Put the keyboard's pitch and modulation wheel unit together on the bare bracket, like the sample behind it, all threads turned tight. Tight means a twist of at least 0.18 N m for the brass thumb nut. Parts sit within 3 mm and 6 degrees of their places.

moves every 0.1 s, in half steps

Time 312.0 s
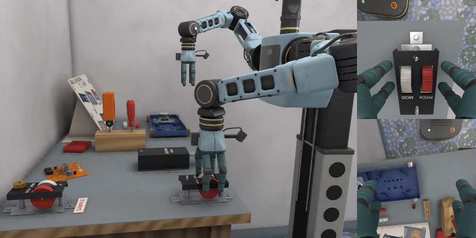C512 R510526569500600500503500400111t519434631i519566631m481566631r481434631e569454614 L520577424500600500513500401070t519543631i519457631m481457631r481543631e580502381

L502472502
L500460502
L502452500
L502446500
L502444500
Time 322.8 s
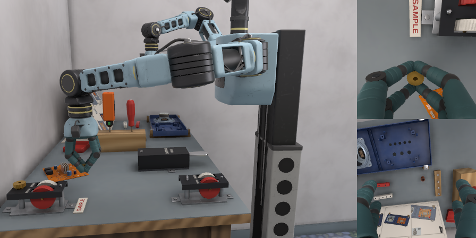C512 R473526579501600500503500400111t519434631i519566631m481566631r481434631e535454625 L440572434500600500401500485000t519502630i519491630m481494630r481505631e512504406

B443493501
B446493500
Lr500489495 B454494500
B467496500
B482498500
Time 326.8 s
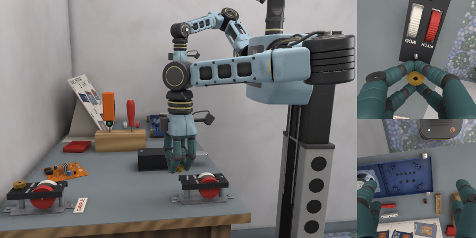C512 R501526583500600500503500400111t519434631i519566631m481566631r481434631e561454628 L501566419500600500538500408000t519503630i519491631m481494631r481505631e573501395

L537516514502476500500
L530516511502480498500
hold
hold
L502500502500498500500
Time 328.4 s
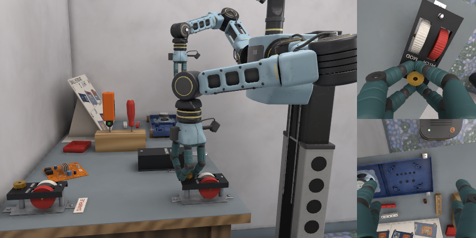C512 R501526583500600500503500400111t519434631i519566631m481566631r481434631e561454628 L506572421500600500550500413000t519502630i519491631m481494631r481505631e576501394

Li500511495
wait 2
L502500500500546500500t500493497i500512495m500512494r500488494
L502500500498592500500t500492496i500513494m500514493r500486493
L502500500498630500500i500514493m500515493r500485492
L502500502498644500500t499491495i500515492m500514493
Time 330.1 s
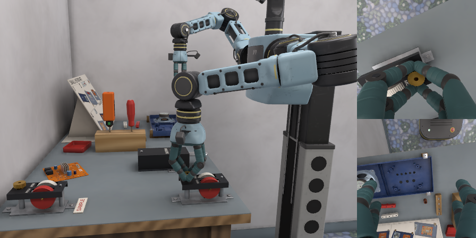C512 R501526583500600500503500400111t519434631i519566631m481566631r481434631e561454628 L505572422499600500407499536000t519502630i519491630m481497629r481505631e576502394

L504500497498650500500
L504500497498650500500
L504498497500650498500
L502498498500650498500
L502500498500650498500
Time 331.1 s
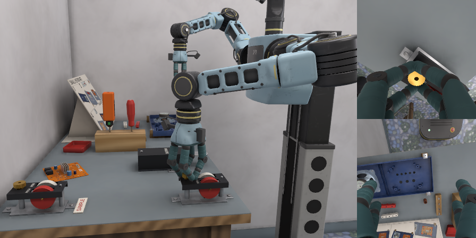C512 R501526583500600500503500400111t519434631i519566631m481566631r481434631e561454628 L506572422500600500577500563000t519501629i519493630m481496630r481507631e576502394

L504498497500650500500
L502498498498642500500
L502498498498604500500
L502498498500560500500
L502498498500524500500
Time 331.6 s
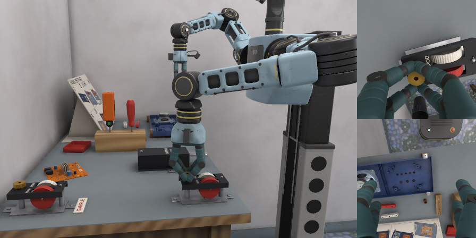C512 R501526583500600500503500400111t519434631i519566631m481566631r481434631e561454628 L506572421499600500599501484000t519501629i519493630m481496630r481507631e576502394

hold
hold
hold
L502500500500494500500t500494497i500512494m500511494r500485492
L502500500500484500500t500502499i500504497m500503498r500494496
L502500500500446500500t500510501i500496500m500493500r500504499
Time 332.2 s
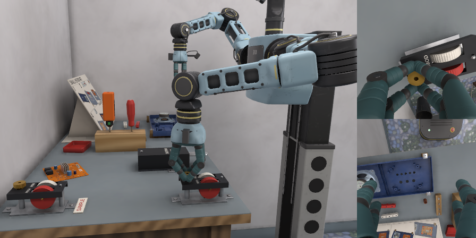C512 R501526583500600500503500400111t519434631i519566631m481566631r481434631e561454628 L506572421499600500599500483000t519502629i519493630m481495630r481507631e576502394

L502500500500404500500t499513502i500493501m500490501r500508500
L502500500500374500500t499512502i500492502
L502500500500360502500i500493502
L500498502500356502500t500502500i500496501
L500498502502354502500i500499500
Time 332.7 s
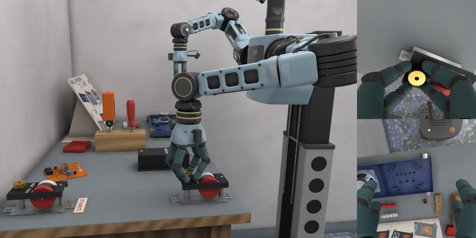C512 R501526583500600500503500400111t519434631i519566631m481566631r481434631e560454628 L505572421500600499581501558014t518515631i519485631m481486631r481514631e576502394

L502498502502352502500
L502498502502352502500
L502498500500352500500
L502498500500354500500
L502500502500354500500
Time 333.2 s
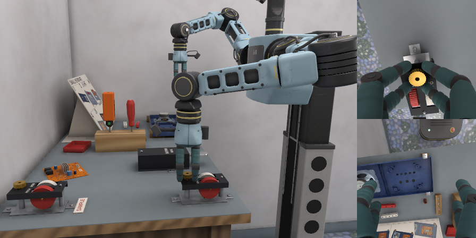C512 R501526583500600500503500400111t519434631i519566631m481566631r481434631e561454628 L505572421500600500492500600014t519515631i519485631m481486631r481515631e576502394

L502500502500354500500
L502498502500354502500
L502498502500352502500
L502498502500352502500
L502500502502352500500
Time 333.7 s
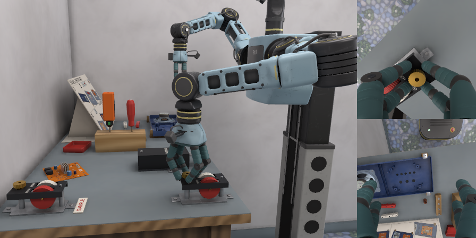C512 R501526583500600500503500400111t519434631i519566631m481566631r481434631e561454628 L506572421499600499411500545014t519515631i519485631m481486631r481515631e576502394

L500498500502354500500
L500498500502354500500
L502498500500354500500
L502500502500354500500
L502500502500354500500
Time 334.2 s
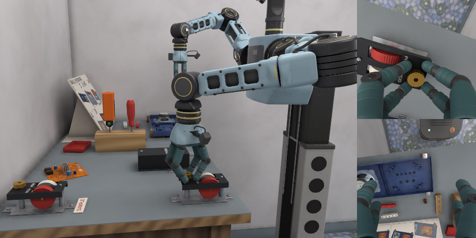C512 R501526583500600500503500400111t519434631i519566631m481566631r481434631e561454628 L505572421500600500415500448014t519515631i519485631m481486631r481515631e576502394

L502498502500352502500
L502498502500352502500
L502498502502352500500
L502500502502354500500
L502498500502354500500
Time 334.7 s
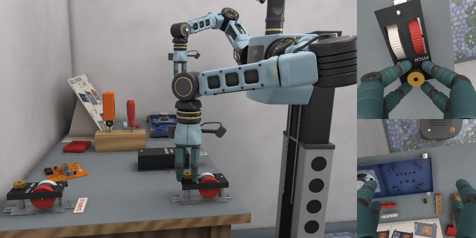C512 R501526583500600500503500400111t519434631i519566631m481566631r481434631e561454628 L506572421500600500500500400014t519515631i519485631m481486631r481515631e576502394

L502500500500354500500
L502498500500360500500
L502500502500398502500
L500498502500442502500
hold
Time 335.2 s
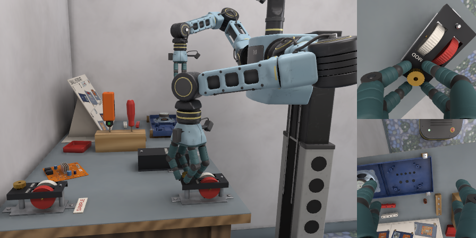C512 R501526583500600500503500400111t519434631i519566631m481566631r481434631e561454628 L505572421499600500574500433014t519515631i519485631m481486631r481515631e576502394

hold
hold
hold
Lt500495500i500505500m500504500r500495500
L502498502500502500500
L502498502500504500500t500495500i500505500m500504500r500495500
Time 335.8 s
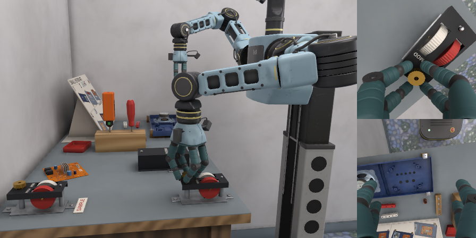C512 R501526583500600500503500400111t519434631i519566631m481566631r481434631e561454628 L505572421499600500576500435008t519512631i519488631m481488631r481512631e576502394

Lt500495500i500505500m500504500r500495500
L502500500500504500500t500495500i500505500m500504500r500495500
L502500500500504500500t500495500i500505500m500504500r500495500
Lt500501500i500505500m500504500
L502500500500510500500t500498499i500502499m500501500r500498499
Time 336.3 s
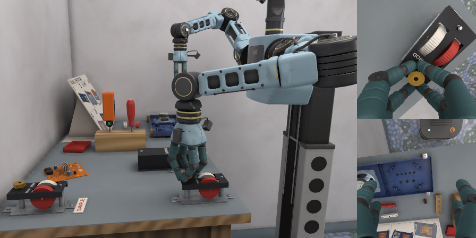C512 R501526583500600500503500400111t519434631i519566631m481566631r481434631e561454628 L505572421499600500574500433000t519507632i519492632m481492631r481506632e576502394

L502500500500548500500t500495497i500508496m500506497r500493496
L502500500500592500500t500490496i500513493m500512494r500487493
L502498500498626500500t500492497m500511495r500488495
L502498500498640500500t500492497i500513494m500511495r500488494
L502498500498646500500t500493496i500513493m500513493r500486493
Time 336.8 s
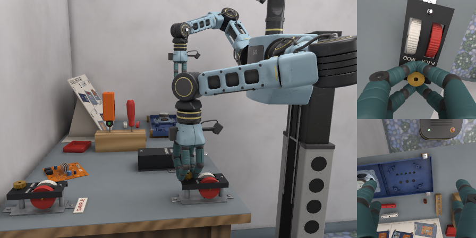C512 R501526583500600500503500400111t519434631i519566631m481566631r481434631e560454628 L506572421499600500524500403000t519504630i519495630m481494630r481505631e576502394

L502498500498648500500t500492496i500515493m500515493r500485492
L502498500498648500500i500515492
L502498502498648500500
L502498502498648498500
L502498502498648498500
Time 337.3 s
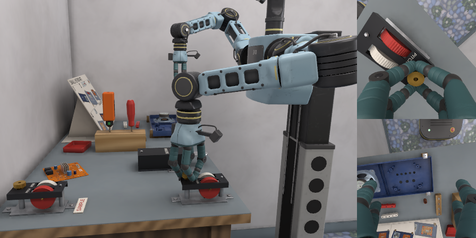C512 R501526583500600500503500400111t519434631i519566631m481566631r481434631e561454628 L505572421499600500429499429000t519504630i519494631m481494630r481505631e576502394

L502498500500648498500
L502498500500648500500
L502498500500648500500
L504498499498648500500
L504498499498650500500
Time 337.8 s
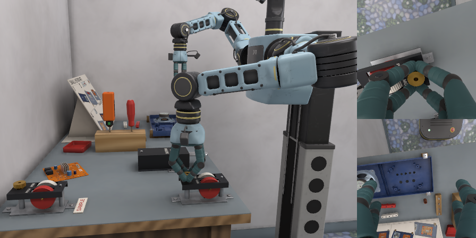C512 R501526583500600500503500400111t519434631i519566631m481566631r481434631e561454628 L505572422500600500403500524000t519504630i519494631m481494630r481505631e576502394

L502498500498650500500
L502498500500648500500
L502498500500648500500
L502498498500648500500
L502498498500648500500
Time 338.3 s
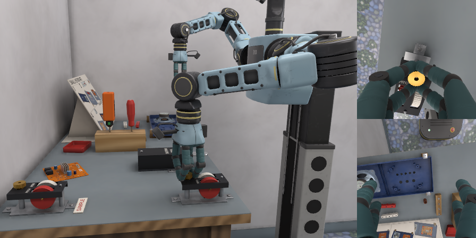C512 R501526583500600500503500400111t519434631i519566631m481566631r481434631e561454628 L505572422500600500471500596000t519504630i519494631m481494630r481505631e576502394

L502498500498648500500
L502500500498648500500r500484492
L502500500498648500500
L502498500500648500500
L502498500500648500500
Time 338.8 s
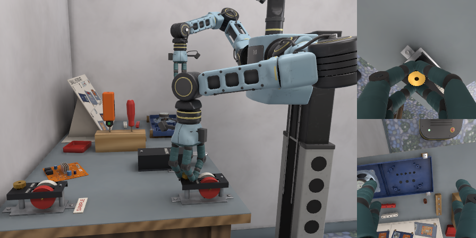C512 R501526583500600500503500400111t519434631i519566631m481566631r481434631e560454628 L506572421499600499567501574000t519504630i519494631m481494630r481505631e576502394

L502498500500648500500
L502498500498648500500
L502498500498642498500
L502498500498604498500
hold
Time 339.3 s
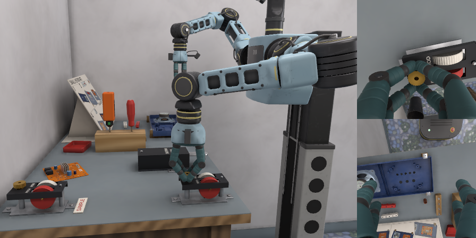C512 R501526583500600500503500400111t519434631i519566631m481566631r481434631e561454628 L505572421499600499599500486000t519504630i519494631m481494630r481505631e576503394

L502498500500524500500
hold
hold
hold
hold
L502498502500494500500t499492496i500514492m500512493r500487493
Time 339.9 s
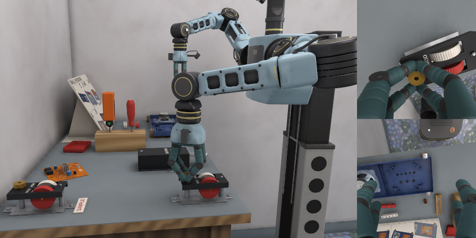C512 R501526583500600500503500400111t519434631i519566631m481566631r481434631e561454628 L505572421500600500597500476000t519504630i519494631m481494631r481505631e576503394

L502498502500484500500t499499499i500506497m500504497r500495497
L502498502500446500500t499507501i500496500m500495500r500506500
L502498502500406500500t500510501i500492500m500492501r500509500
L502498502500374502500
L500500502500360502500i500493500
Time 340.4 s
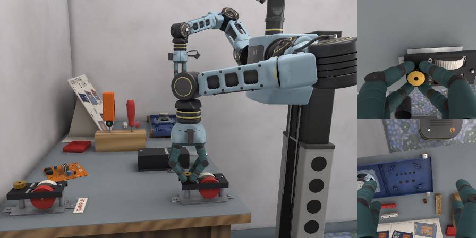C512 R501526583500600500503500400111t519434631i519566631m481566631r481434631e561454628 L506572422500600499598500518009t519513631i519488631m481488631r481512631e576503394

L500500502502354502500i500497500
L502500502502352502500i500499500
L502498500502352502500
L502498500500352500500
L502498502500352500500
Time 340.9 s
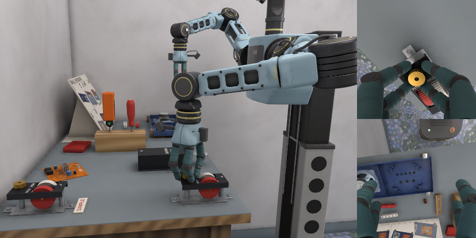C512 R501526583500600500503500400111t519434631i519566631m481566631r481434631e561454628 L505572422499600500536500593013t519515631i519485631m481486631r481514631e576503394

L502498502500352500500
L502498502500352502500
L502498502500352502500
L502500502500352502500
L502500502502352500500
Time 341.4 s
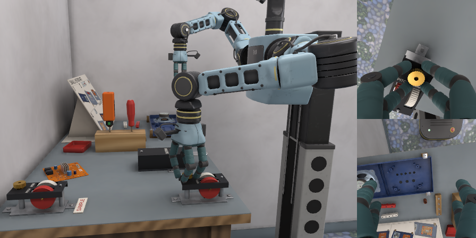C512 R501526583500600500503500400111t519434631i519566631m481566631r481434631e561454628 L505572422499600500439500579013t519515631i519485631m481486631r481514631e576503394

L502500500502352500500
L502498500502352500500
L502498500500352500500
L502498502500352500500
L502498502500352500500
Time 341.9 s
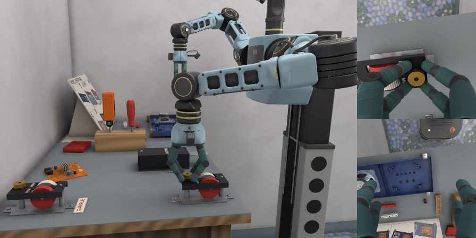C512 R501526583500600500503500400111t519434631i519566631m481566631r481434631e561454628 L505572422500600500401500488013t519515631i519485631m481486631r481514631e576503394

L502500502500352500500
L502500502500352502500
L502500502500352502500
L502498502500352502500
L502498500502352500500
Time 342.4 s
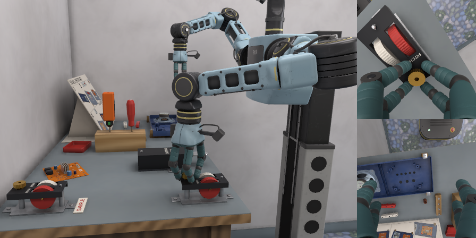C512 R501526583500600500503500400111t519434631i519566631m481566631r481434631e561454628 L506572422499600499459499409013t519515631i519485631m481486631r481514631e576503394

L500498500502352500500
L500498500502352500500
L502498502500352500500
L502498502500358500500
L502500502500398502500
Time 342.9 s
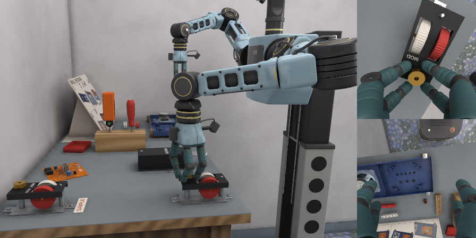C512 R501526583500600500503500400111t519434631i519566631m481566631r481434631e561454628 L505572422500600500557500418013t519515631i519485631m481486631r481514631e576503394

L502500502500442502500
hold
L502498500
hold
hold
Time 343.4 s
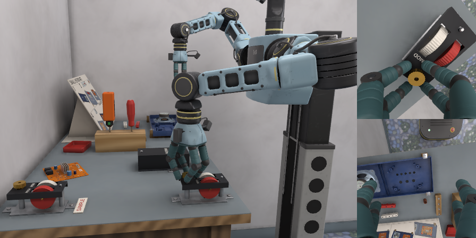C512 R501526583500600500503500400111t519434631i519566631m481566631r481434631e561454628 L505572422499600500576500435013t519515631i519485631m481486631r481514631e576503394

Lt500494500i500505500m500505500r500496500
L502498502500502500500
Lt500494500m500506500r500496500
L502498502500504500500t500494500i500505500m500506500r500496500
L502498502500504500500t500495500i500505500m500506500r500496500
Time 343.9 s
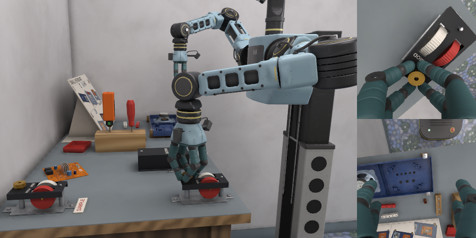C512 R501526583500600500503500400111t519434631i519566631m481566631r481434631e561454628 L506572422499600500575500434000t519507632i519491631m481492632r481509631e576503394

L502500502500504500500i500505500r500496500
L502500502500504500500i500504500r500496500
L502500500500512500500t500496498i500504498m500506498r500497499
L502500500500548500500t500492496i500510495m500512494r500491496
L502498500500592500500t500489495i500515493m500516492r500486494
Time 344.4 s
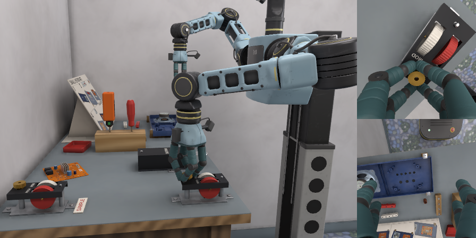C512 R501526583500600500503500400111t519434631i519566631m481566631r481434631e561454628 L505572422499600500564500423000t519505631i519493631m481495632r481507631e576503394

L502498502500624500500t499488494i500517491m500518490r500484492
L502498502498640500500
L502498502498646500500
L502498502498648500500
L502498502498648498500
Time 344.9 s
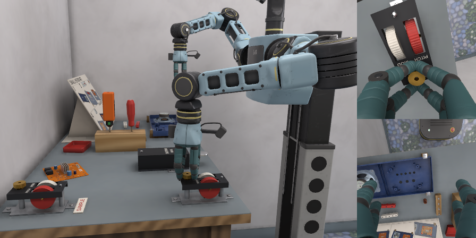C512 R501526583500600500503500400111t519434631i519566631m481566631r481434631e561454628 L505572422499600500473500404000t519504631i519493631m481496631r481507631e576503394

L502498500498648498500
L502498500498648500500
L502498500500648500500
L502498500500648500500
L502498502500648500500
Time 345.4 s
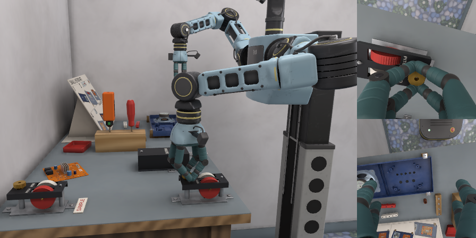C512 R501526583500600500503500400111t519434631i519566631m481566631r481434631e561454628 L506572422500600500404500473000t519502630i519495630m481498630r481505630e576503394

L502498502498648500500
L502498502498648500500m500514493
L502498502498648500500
L502498502500650500500
L502498502500650500500
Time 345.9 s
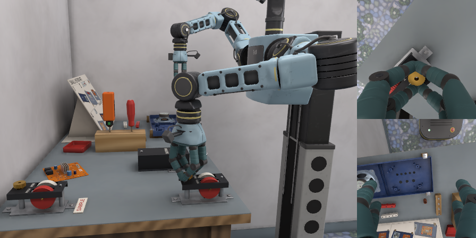C512 R501526583500600500503500400111t519434631i519566631m481566631r481434631e561454628 L506572422500600500428500569000t519502630i519495630m481499630r481505630e576503394

L502498502500648500500
L502498502498648500500
L502498502498648500500
L502498502498648500500
L502498502500648500500
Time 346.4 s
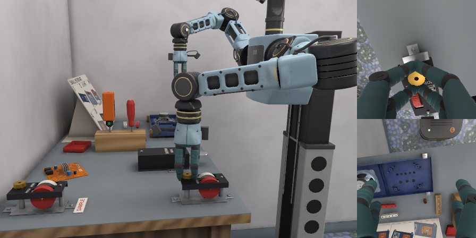C512 R501526583500600500503500400111t519434631i519566631m481566631r481434631e561454628 L506572422500600500522501598000t519502630i519495630m481499630r481505630e576503394

L502498502500648500500
L502498502500648500500
L502498502498648500500
L502498502498648500500
L502498502498650500500
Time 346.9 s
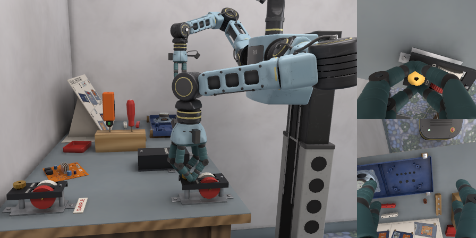C512 R501526583500600500503500400111t519434631i519566631m481566631r481434631e561454628 L506572422499600500595501531000t519502630i519494630m481499630r481505630e576503394

L502498502500642498500t500492496
L502498502500604498500
hold
hold
hold
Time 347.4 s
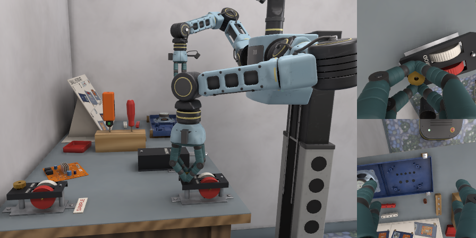C512 R501526583500600500503500400111t519434631i519566631m481566631r481434631e561454628 L506572422500600500597500476000t519502630i519494631m481499630r481505630e576503394

hold
hold
L500498502500496500500t499494496i500514493m500511493r500488493
L500498502500484502500t500501499i500505497m500502497r500496497
L500496500500446502500t500510501i500495500m500491500r500505500
L502496500500406502500t500512502i500491501m500487501r500509501
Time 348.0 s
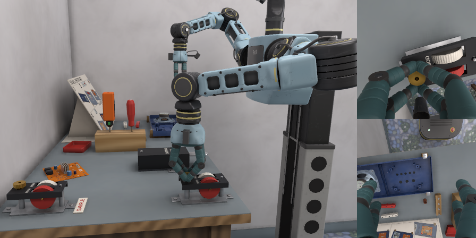C512 R501526583500600500503500400111t519434631i519566631m481566631r481434631e561454628 L505572422499600500600501492000t519506630i519494630m481496629r481507630e576503394

L502496502500374500500t499512502i500489502m500485502r500511502
L502498502500360500500i500491501r500509501
L502500502500354500500t500502500i500497500m500496500r500503500
L502500500500352500500m500500501
L502498500500352502500m500501500r500499500
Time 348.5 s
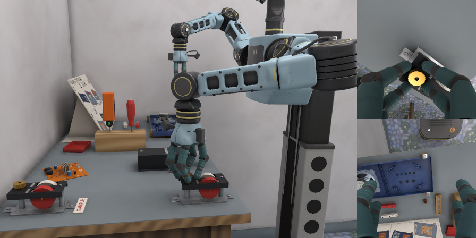C512 R501526583500600500503500400111t519434631i519566631m481566631r481434631e561454628 L505572422500600500563500578014t519515631i519485631m481484631r481516631e576504394

L502498500500352502500m500501500r500499500
L502498502500352502500
L502498502502352502500
L502498502502352502500
L502498502502352500500
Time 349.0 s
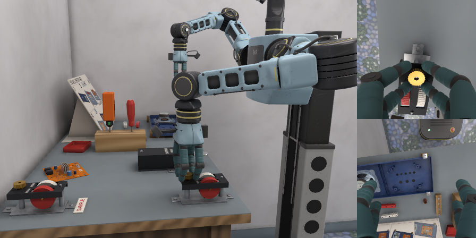C512 R501526583500600500503500400111t519434631i519566631m481566631r481434631e561454628 L505572422499600500466500594014t519515631i519485631m481485631r481515631e576503394

L502500502500352500500
L502500502500352500500
L502500500500352500500
L502498500500352500500
L502498500500352500500
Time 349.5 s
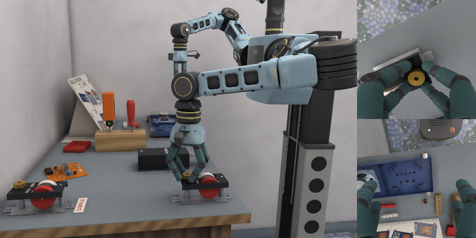C512 R501526583500600500503500400111t519434631i519566631m481566631r481434631e561454628 L505572421500600500402500519014t519515631i519485631m481485631r481515631e576503394

L502498502500352502500
L502498502500352502500
L502498502500352502500
L500498502502352500500
L500500502502352500500
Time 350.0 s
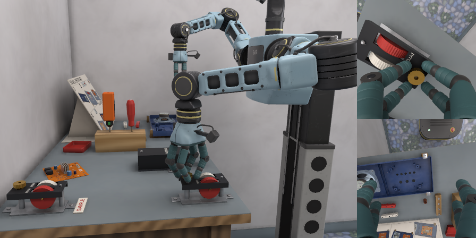C512 R501526583500600500503500400111t519434631i519566631m481566631r481434631e561454628 L505572422499600500433499425014t519515631i519485631m481485631r481515631e576503394

L502500502502352500500
L502500500500352500500
L502498500500352500500
L502498500500352502500
L502498502500352502500
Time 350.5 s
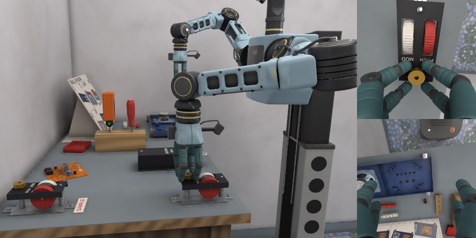C512 R501526583500600500503500400111t519434631i519566631m481566631r481434631e561454628 L505572422500600499530500405014t519515631i519485631m481485631r481515631e576504394

L502498502502360502500
L502498502502398500500
hold
L502500500500478500500
hold
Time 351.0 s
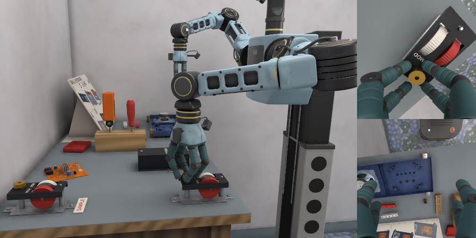C512 R501526583500600500503500400111t519434631i519566631m481566631r481434631e561454628 L505572422500600500575500434014t519515631i519485631m481485631r481515631e576504394

hold
L502498502
hold
Lt500495500i500505500m500505500r500495500
hold
L502498500500502500500t500495500m500505500
L502498500500504500500t500495500i500505500m500505500r500495500
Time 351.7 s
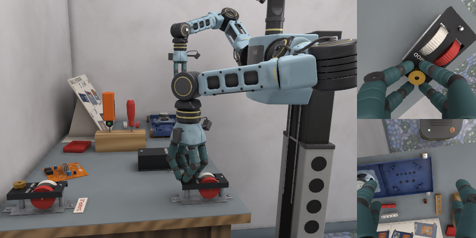C512 R501526583500600500503500400111t519434631i519566631m481566631r481434631e561454628 L505572422500600500575500434005t519510631i519489631m481489631r481511631e576504394

Lt500495500i500505500m500505500r500495500
L502500502500504500500t500499500i500505500m500505500r500495500
Lt500499500i500501500m500501500r500499500
L500500502500504500500t500495498i500506497m500506497r500494497
L502500500500528500500t500491496i500510495m500511495r500490495
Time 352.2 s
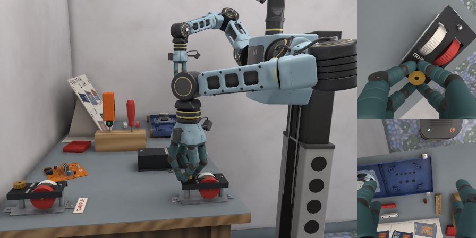C512 R501526583500600500503500400111t519434631i519566631m481566631r481434631e560454628 L505572422500600500573500432000t519508631i519493631m481493631r481507631e576504394

L502498500500570500500t500491496i500511494m500512494r500488494
L502498500500610500500i500511495r500489495
L502498502498634500500
L502498502498644500500t499492496i500512494m500512494r500488494
L502498500498646500500t499491496i500514493m500513493r500486493
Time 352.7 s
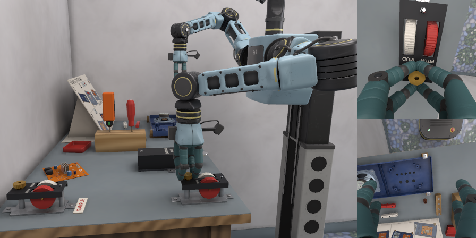C512 R501526583500600500503500400111t519434631i519566631m481566631r481434631e561454628 L505572422500600500513500401000t519505630i519493631m481495630r481506631e576504394

L502498500500648500500t499490495i500515492m500515492r500485492
L500498500500648500500
L500498502498648500500
L500498502498648500500
L502498502498648500500
